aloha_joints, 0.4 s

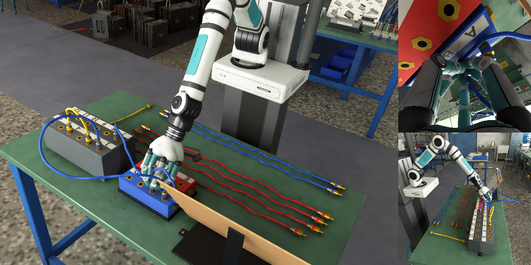R joints -8 39 103 -60 8 73, 731 60 88, 55 -5 -84, 83 -11 55, 9, tips 0 -11 140, 13 -7 146, 10 10 144, -7 9 145, -11 -4 146. Torso joints 706. Base. Camera 1290 560 798, -70 -44 -57, -57 82 6
[-0.135, 0.687, 1.806, -1.054, 0.139, 1.273, 0.05, 0.000, -0.011, 0.140, 0.013, -0.007, 0.146, 0.010, 0.010, 0.144, -0.007, 0.009, 0.145, -0.011, -0.004, 0.146, 0.706, 0.000, 0.000, 0.000]

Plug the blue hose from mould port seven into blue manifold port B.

[-0.133, 0.682, 1.807, -1.036, 0.138, 1.256, 0.11, 0.000, 0.004, 0.130, -0.025, 0.009, 0.112, -0.013, -0.017, 0.115, 0.015, -0.021, 0.113, 0.025, 0.009, 0.112, 0.706, 0.000, 0.000, 0.000]
